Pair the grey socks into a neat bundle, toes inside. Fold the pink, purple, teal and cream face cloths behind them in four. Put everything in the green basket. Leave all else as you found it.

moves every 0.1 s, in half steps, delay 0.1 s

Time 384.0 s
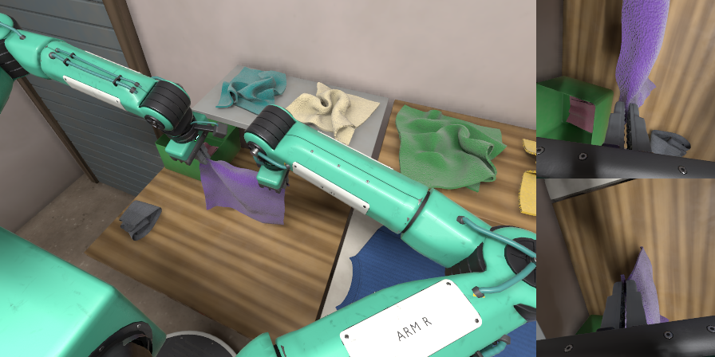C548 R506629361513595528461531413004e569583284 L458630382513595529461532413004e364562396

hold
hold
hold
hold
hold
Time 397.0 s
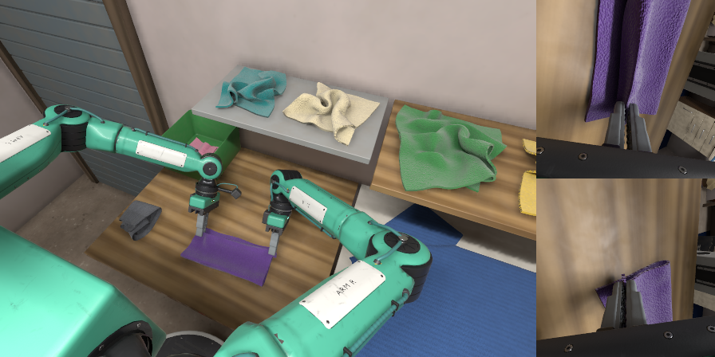C548 R499693349480579442476438425004e553618304 L445694364480579442475438425004e370614396

R499498498500500500504 L497498499500500500505
hold
hold
hold
R497498499500500500507 L499498498500500500507
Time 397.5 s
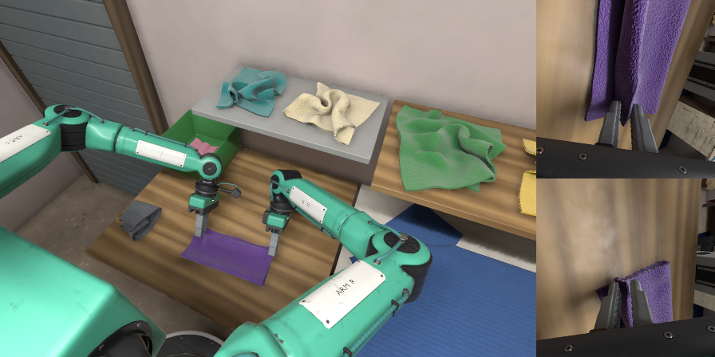C548 R499693349481579441476438425013e553618304 L445694364480579442475438425013e370614396

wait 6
L499500498
hold
hold
L499498498
hold
hold
R501496502 L500496500
R502494505502500499500 L502494504502500499500
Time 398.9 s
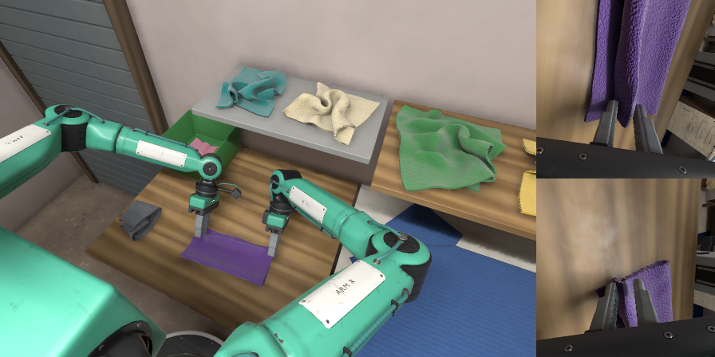C548 R499693349481579441476438425020e553618304 L445694364480579442476438425020e370614396

R503490512504500498500 L503490512e510488502
R503486516504500498500 L504486518504500498500
R505482520507500497500 L505482520507500497500
R506480519511500495500 L505482520509500496500
R508480518517500494500 L507482521514500496500
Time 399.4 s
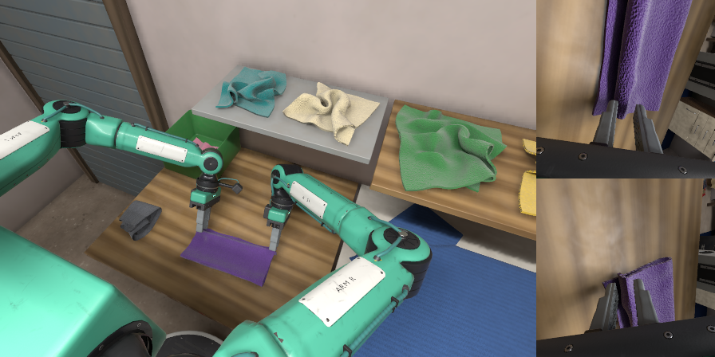C548 R500691353482581444475441423020e553616305 L446692368481581444475441423020e370611397

R510482517521500493500 L507482521517500494500
R511484515523500492500 L506484517519500494500
R510484513525500493500 L504486518519500494500
R509486509523500492500e516478486 L503486516517500494500
R509490505517500494500 L501488513514500496500
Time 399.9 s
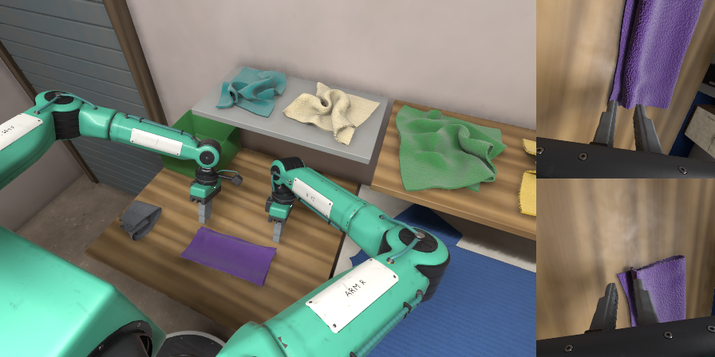C548 R503686357487591461471459413020e557611301 L448688374486589457472455415020e369605398

R505492502512500497500 L501492506509500496500
R503494501507500497500 L501496502505500498500
R500496500
hold
hold
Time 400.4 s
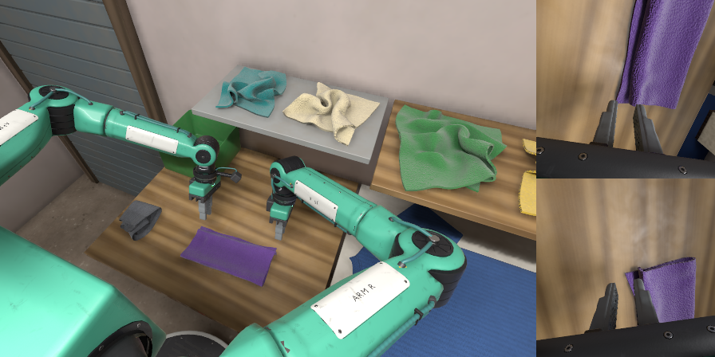C548 R505685358491595471470469410020e560608299 L449686376488593464471462412020e368602398

hold
R497496497503498501500 L494496501502500499500
R492494497504492500503 L489494505505500498500
R485492496506486499500 L482490508509502496500
R478488495510480498500 L473486512512502497500e477476504
R472486497514474498500 L467484515515502495500
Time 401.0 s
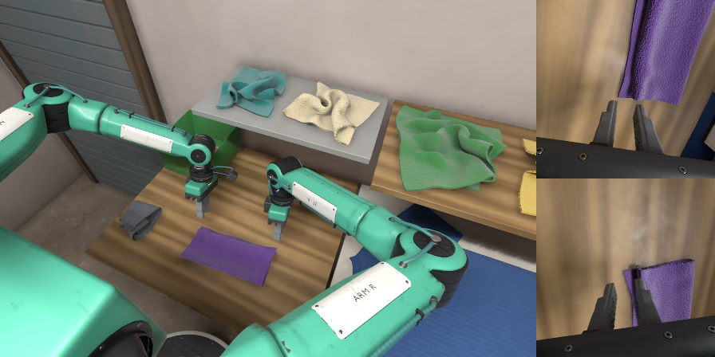C548 R503684358493596474477473407023e560608298 L446685378490595469469467411020e365600399

R468486497514470498505 L464482517517502494500
R463490497514470498500 L464484517517502494500
R462492498514468498500 L462486517517504494500
R459496497509466500500 L463488515513504494500
R454498496503466501504 L464490512507502497500
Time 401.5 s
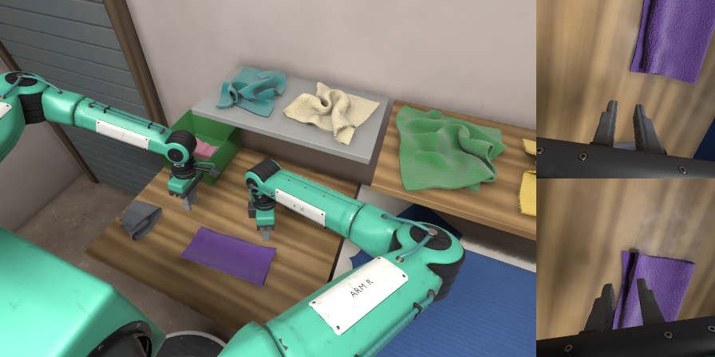C548 R494681357501599486505486401028e559606300 L436681382494599485465483408020e354593399

R451498498503466501500 L464490512506502499500
R449498499503466501500 L463490510508504499500e465482496
R447500500501466502500 L464490508507504497500
R445500499501464502504 L465492505505502498500
R443498500503464501500 L466492507505502498500
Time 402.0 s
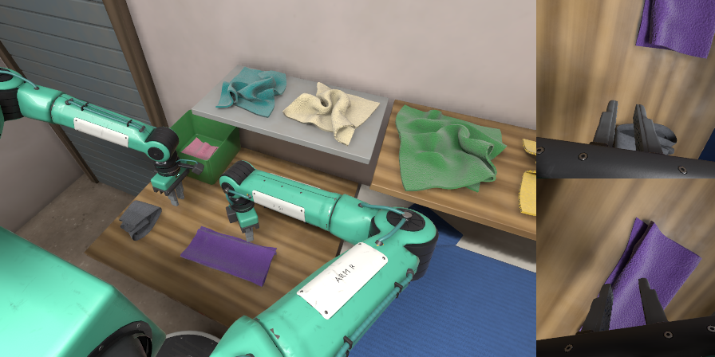C548 R480681357503599489537488408036e553607309 L426678385497600491463490408020e343590398

R444498501503466501500 L466492507505502498500
R442500502503466501500 L466492507507504497500
R442500502503466501503 L467494504508504499500
R444500501503466501500 L468494506508502499500
R444500501502466499500 L470492507505502498500
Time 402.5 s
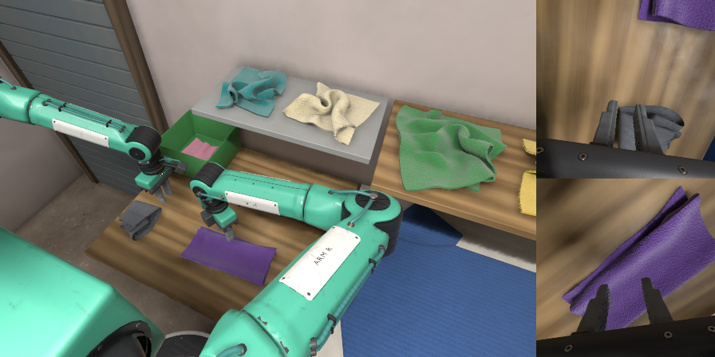C548 R464682358506600493566491425039e544608319 L417677388499600497460497408020e332588395

R441504500500466500500 L470492507504502498500
R436506500500468500500 L468494508e471492489
R435514501499472498500 L468494508e471490489
R432520500498472496500 L470492507
R445524499499472498500 L474494505
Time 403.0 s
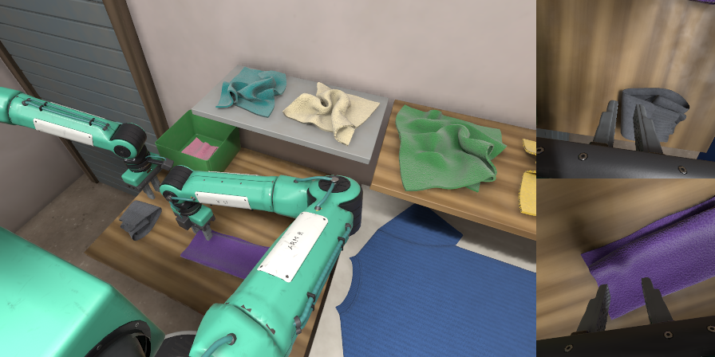C548 R447684358509599494585489448039e530610329 L408675390500600500459500409020e323586391

R460526498499472498500 L479496503
R479528498499480498500 L487496501
R495526498500488500500 L491496500
R501524497 L495498498
R503522497500496500500 L497498497502500499500
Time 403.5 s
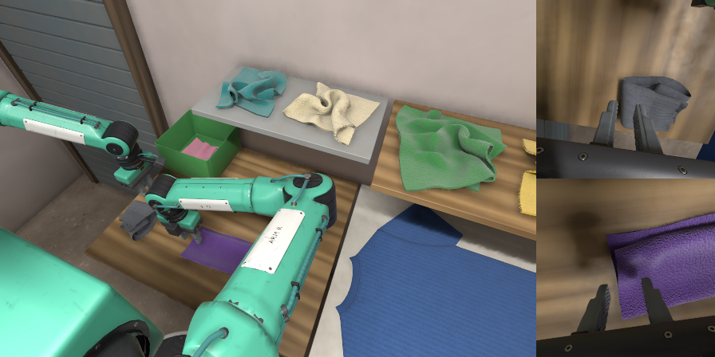C548 R439692359511599495593488466039e519613334 L404675392500600499459499409020e317586389

R503516497
R501508497 L499498498
hold
hold
R502498499
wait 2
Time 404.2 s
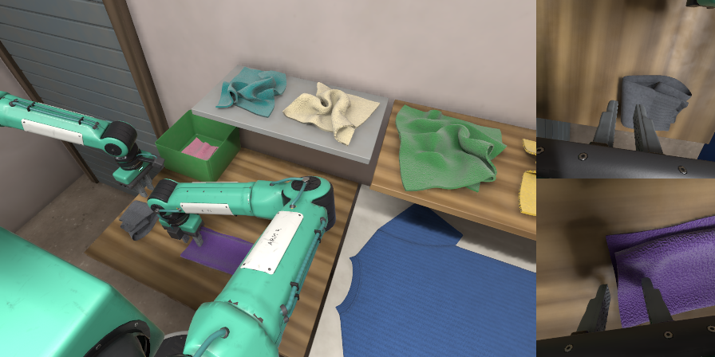C548 R439695359512599495594487467039e519615334 L403675392500600500459500409020e316586389

hold
R503498497 L503498497
R505498496
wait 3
R501500497
R501502497
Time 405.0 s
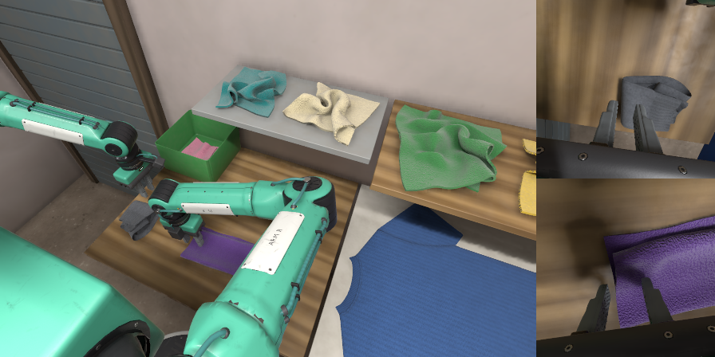C548 R440695358512599495593488467039e519615334 L403675392500600500459500409020e317586389

R501504497
R501504497
R501504497
R501504497
R501504497
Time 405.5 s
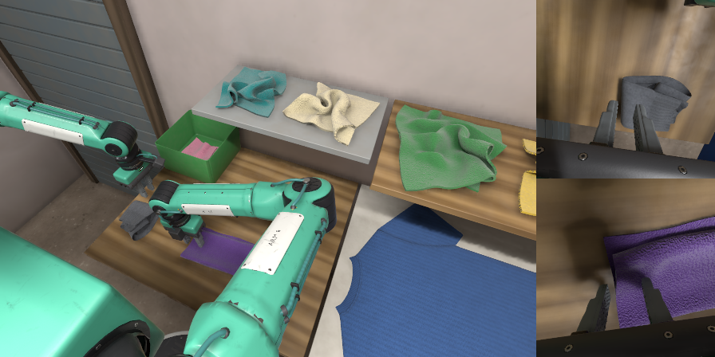C548 R440697358512599495593487467039e519616334 L403675392500600500459500409020e317586389

R501504497
R503504497
R503504497
R501506497
R501504497
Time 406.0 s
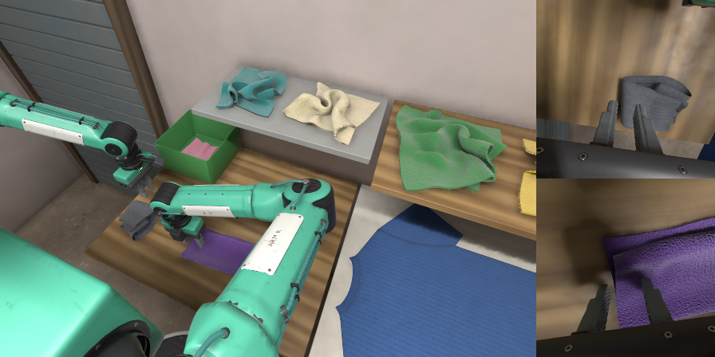C548 R440698358512599495593488467039e519616333 L403675392500600500459500409020e317586389

hold
L501498497
hold
hold
R501504497501500502495
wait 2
R501502497500500500497
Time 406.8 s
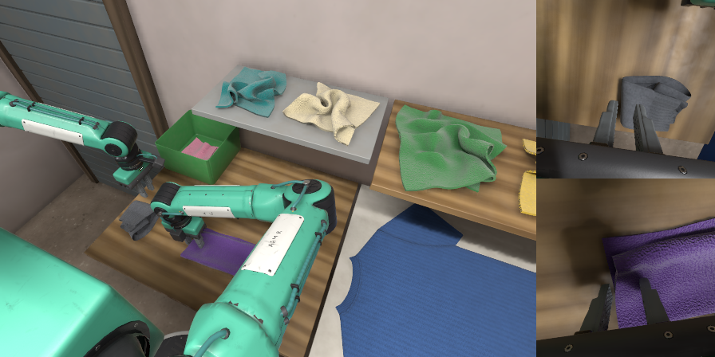C548 R440698358511599496594488467034e519617333 L403675391500600500459500409020e317586389

hold
R500504496
R500504496500500500494
hold
R499504498
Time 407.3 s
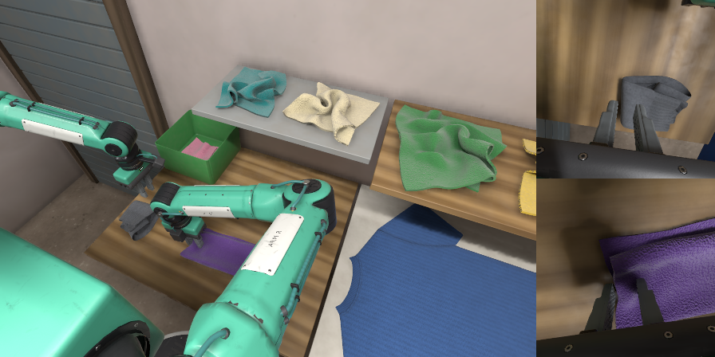C548 R440698358512599495593487467027e519616334 L403675391500600500459500409020e317586389

hold
R499504498501500502492
hold
hold
R498502496
R498504496501500502492
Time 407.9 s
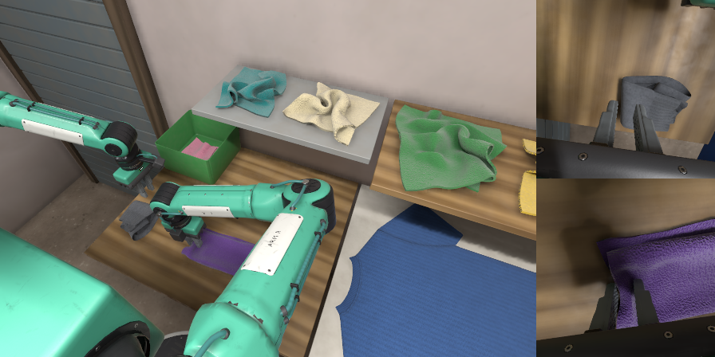C548 R440698358512599495593487467021e519616334 L403675391500600500459500409020e317586389

R499504498
hold
hold
R501504497501500502493
R501502497501500502493
hold
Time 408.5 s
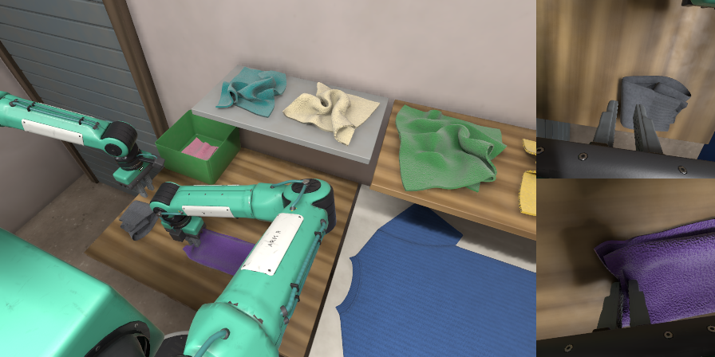C548 R440698358512599496593487467009e519616334 L403675391500600500459500409020e317586389

hold
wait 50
R501496497501500502500
R503494497502500504500
R506484495502500505500
R510472493501500508500
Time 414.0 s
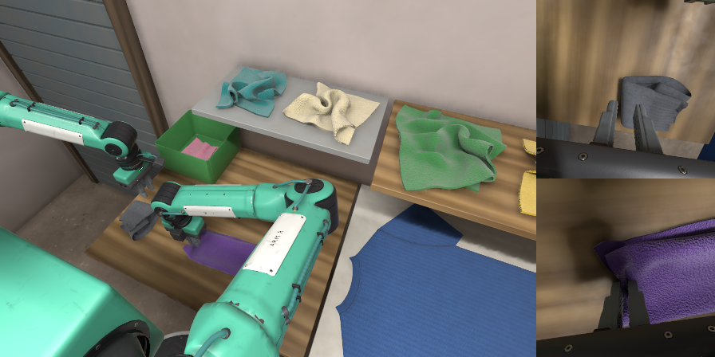C548 R441697358510599497594489467008e520616333 L403675392500600500459500409020e317586389

R514464492503500512500
R516460493505500511500
R519462494505500511500
R520464491504500514500
R522466490504500514500
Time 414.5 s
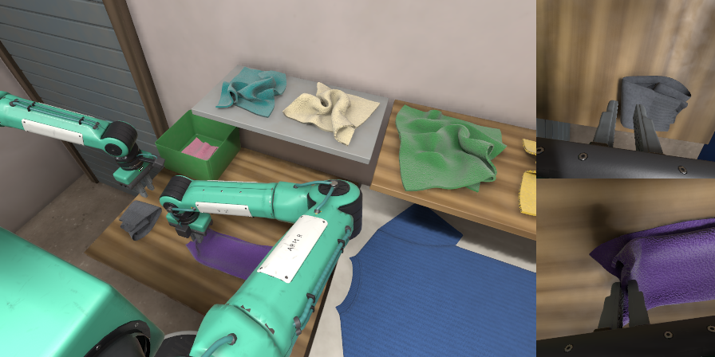C548 R445687357500600500594500467008e530612329 L403675391500600500459500409020e317586389

R525468488506500513500
R528470489507500515500
R530470489505500515500
R531472486504500514500
R533474485504500514500
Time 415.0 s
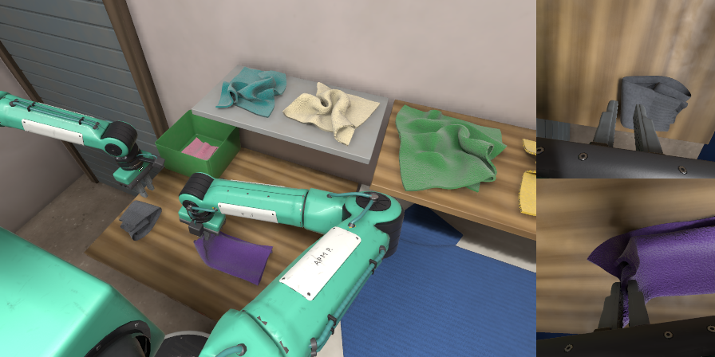C548 R452679354486599505593515467007e544609318 L403675391500600500459500409020e316586389

R531480486504500514500
R527484488503500512500
R520488491
R513492494502500504500
R507496497
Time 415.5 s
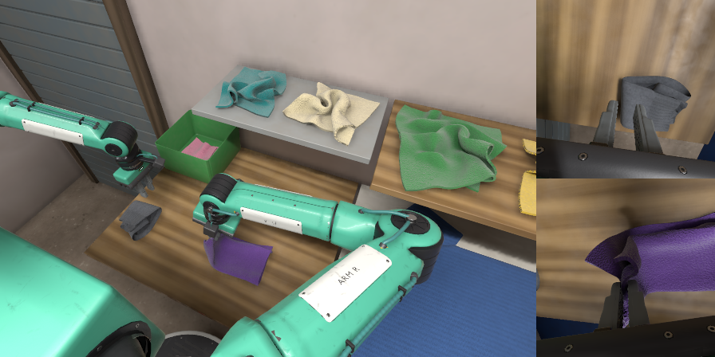C548 R459674352477597508591524468007e554607307 L404675391500600500459500409020e316586389

hold
hold
hold
R503494497
R508486494499500498500
R516476493498500496500
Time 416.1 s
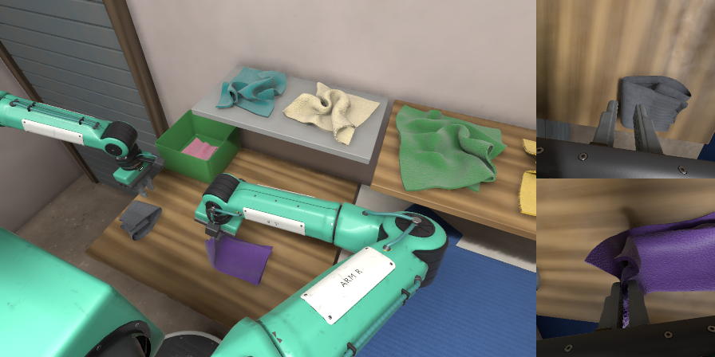C548 R460673351477597508591525468007e556607306 L403675391500600500459500409020e316586389

R524466489499500494500
R530456489499500492500
R535452486496500491500
R535450486496500491500
R535450484496500491500
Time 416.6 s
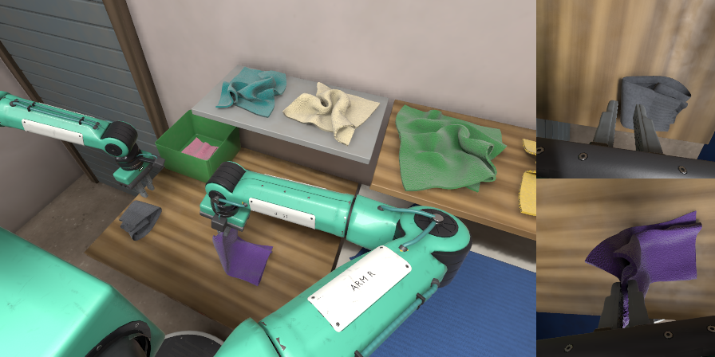C548 R468663349483598506593518467007e559599303 L403675391500600500459500409020e316586389

R531454486497500493500
R526462488499500494500
R520472491499500494500
R511484495
R505492498
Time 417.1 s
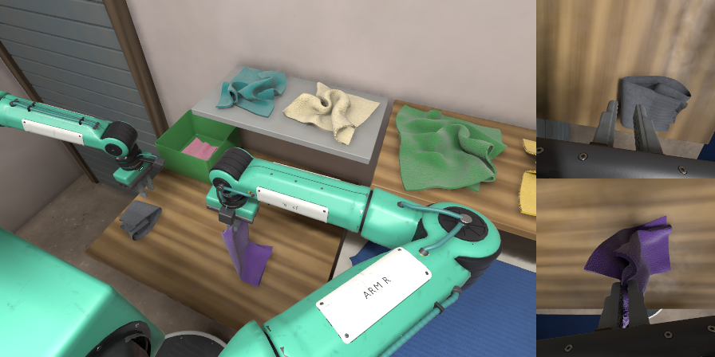C548 R475653346490599504594511467007e562591299 L404675391500600500459500409020e316586389

hold
hold
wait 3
R497500499
hold
hold
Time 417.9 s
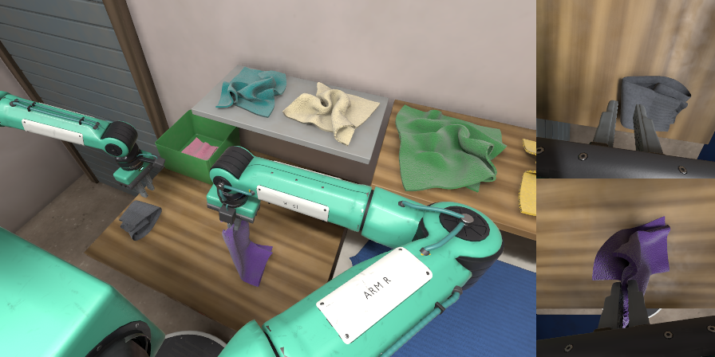C548 R475653346490599504594511467007e562591298 L404675391500600500459500409020e317586389

hold
R502494495499500498500
R505488496
R509478496499500498500
R513472494498500496500
R514468492498500496500
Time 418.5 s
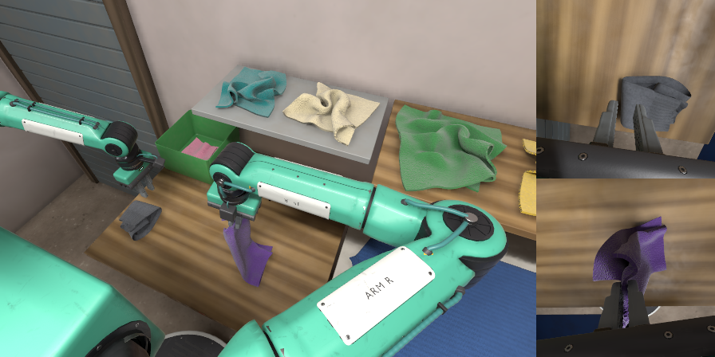C548 R477650346491600503594509467007e563589298 L404675391500600500459500409020e316586389

R515470493498500496500
R511478495
R507486497499500498500e501486497
R503492497
hold
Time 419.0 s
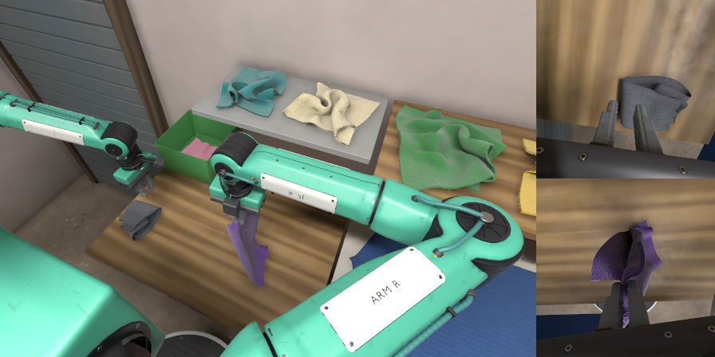C548 R480644345494600502594507467007e564585296 L404675391500600500459500409020e316586389

hold
hold
hold
hold
hold
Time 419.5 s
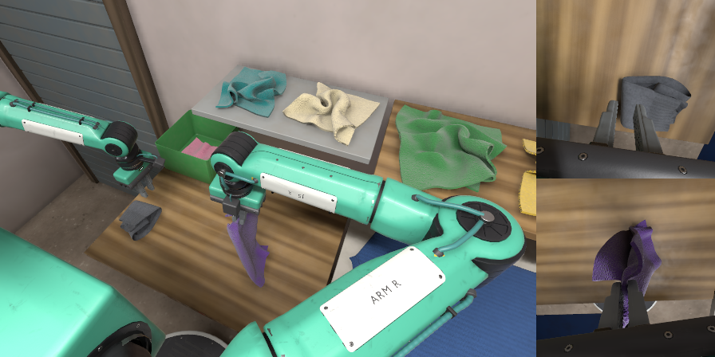C548 R480644345494600502594506467007e564584296 L404675391500600500459500409020e316586389

hold
hold
hold
hold
hold
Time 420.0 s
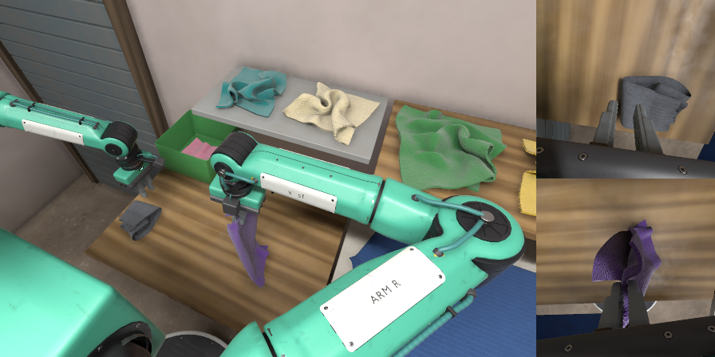C548 R480644345494600502594506467007e564584296 L404675391500600500459500409020e316586389

hold
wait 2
R496502500
R488508503499500498500
R479516507498500496500
R469524510500500496500
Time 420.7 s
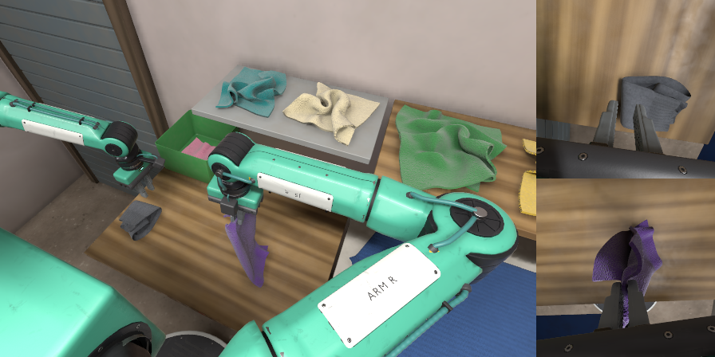C548 R478645345495600501594505467007e563585298 L404675391500600500459500409020e316586389

R462530513499500494500
R456534515499500494500
R456536515499500494500
R456536514497500493500
R456536514497500493500
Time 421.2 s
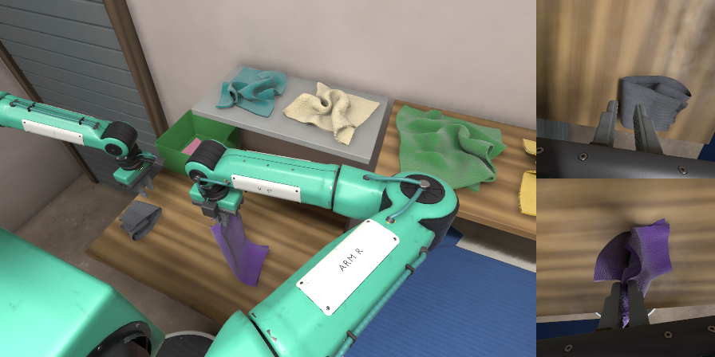C548 R467655350500600500594500467007e553589312 L403675391500600500459500409020e316586389

R456536514499500492500
R456536514499500494500
R457538513499500494500
R457540513499500494500
R459540512499500494500
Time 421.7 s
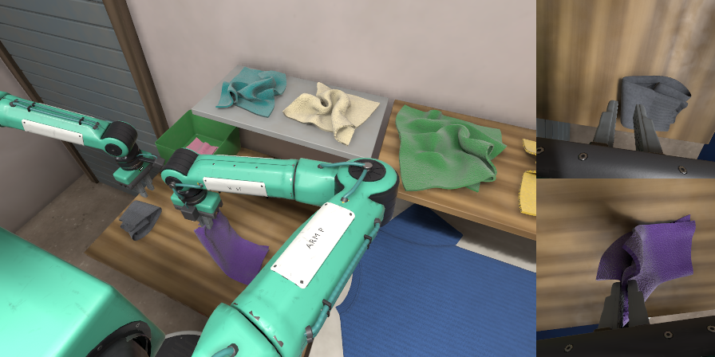C548 R455665354508600497594492467007e539594325 L403675391500600500459500409020e316586389

R461540511498500495500
R462540513498500496500
R466538511500500496500
R472532506
R480522505
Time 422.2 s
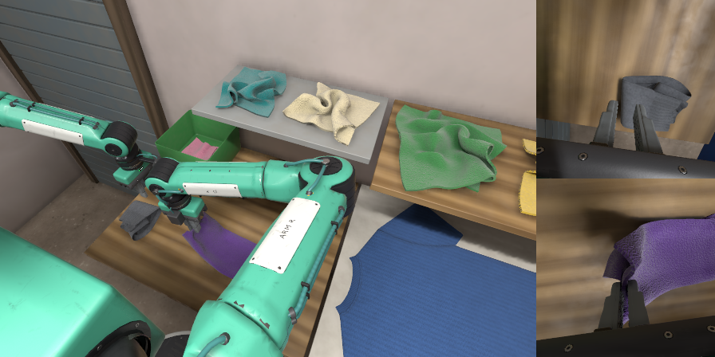C548 R444677358513599496593487467007e526601334 L403675391500600500459500409020e316586389

R490512502500500500500
R496506500
hold
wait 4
R503496497
hold
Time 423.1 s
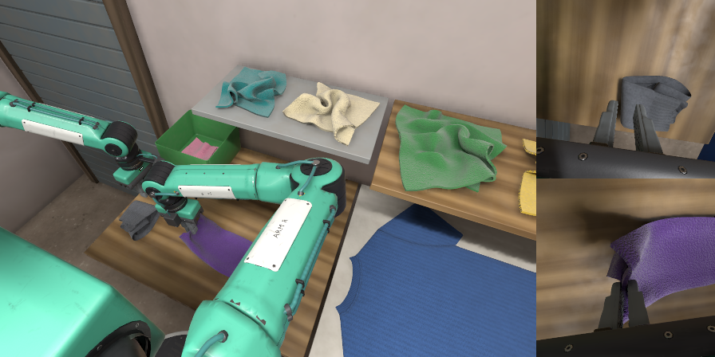C548 R442680359513599496593487467007e522604335 L403675391500600500459500409020e316586389

hold
hold
R503498497
R506496495502500504500
R510492493504500509500
R516490491507500515500
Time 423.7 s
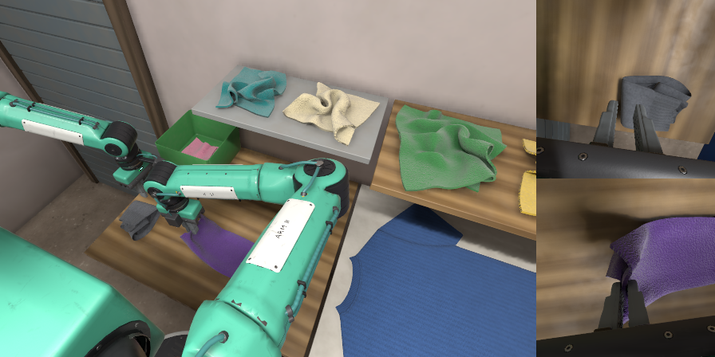C548 R443679358511599496594489467007e524604335 L403675391500600500459500409020e316586389

R519490489506502517500
R523490487506502519500
R525490487507502521500
R526492486507502521500e559502451
R528492485509502520500
